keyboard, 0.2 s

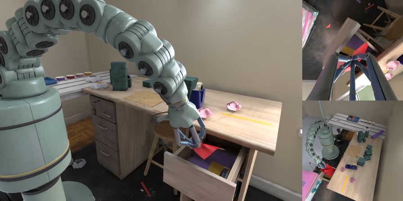R 154 345 503, 38 88 30, 71 -48 51, 1, tips 0 -9 193, 9 -3 193, 4 6 194, -3 4 194, -8 -2 194. Camera 523, 0 34 94, 100 0 0

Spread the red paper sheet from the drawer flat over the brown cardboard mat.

> a12 r15 s4 j1 x1
